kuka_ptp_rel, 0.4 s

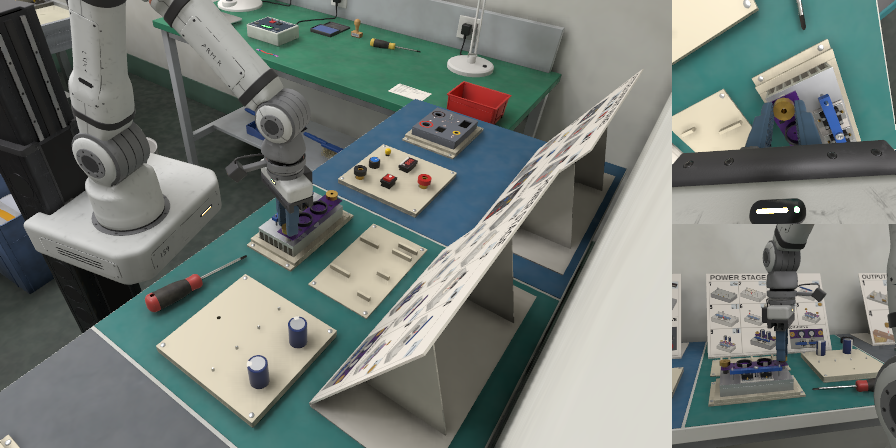R joints 0 9 124 0 47 126, 454 1 78, 0 0 -100, -81 58 0, 23. Torso joints 418. Camera 790 -610 671, -28 71 -65, 92 39 3

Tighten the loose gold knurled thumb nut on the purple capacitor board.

PTP_REL {A1 0.00, A2 0.09, A3 -0.09, A4 0.04, A5 0.14, A6 25.03}
GRIP(38.2)
